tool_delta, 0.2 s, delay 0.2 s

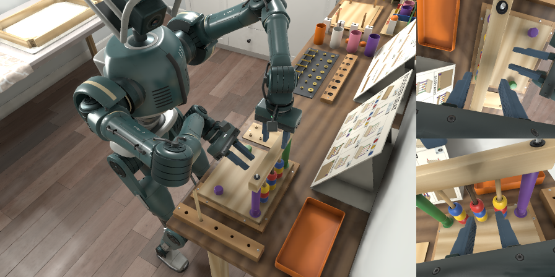R 63 792 665, 72 57 -40, -48 0 -88, 33. L 138 686 648, 0 100 1, -84 -1 54, 45. Base. Camera 943, -5 72 70, 100 7 0

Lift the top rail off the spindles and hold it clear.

R500500500500500500500 L499500509500500500500 B500500500
